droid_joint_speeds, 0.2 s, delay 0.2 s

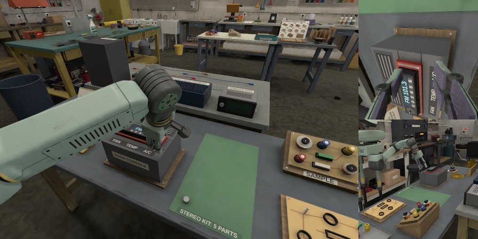R joints -100 107 63 129 83 88 61, 596 213 189, 38 22 -90, -92 13 -36, 49. Torso joints 601. Base. Camera 239 28 545, 78 26 -58, 32 -95 0

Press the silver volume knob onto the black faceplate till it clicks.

[0.25, 0.05, 0.12, -0.05, -0.57, 0.17, -0.18, 0.59, 0.000, 0.000, 0.000, 0.00]
